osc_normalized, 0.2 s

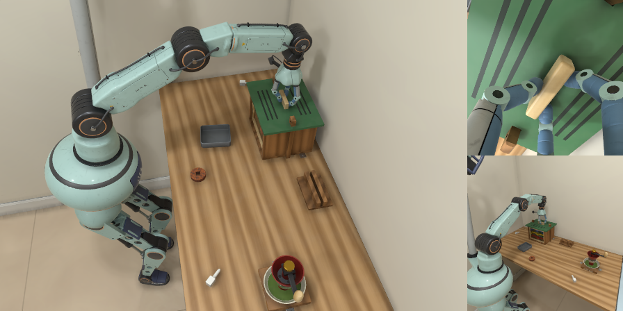R 602 195 203, -8 -1 -100, 97 21 -8, 31, tips 0 -11 148, 25 16 147, -25 16 147. Base. Camera 436 -863 1164, -1 63 -77, 100 1 -1

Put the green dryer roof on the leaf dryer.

[0.001, 0.000, -0.009, 0.000, 0.000, 0.000, 0.78, 0.000, 0.000, 0.000, 0.000, 0.000, 0.000, 0.000, 0.000, 0.000, 0.000, 0.000, 0.000]
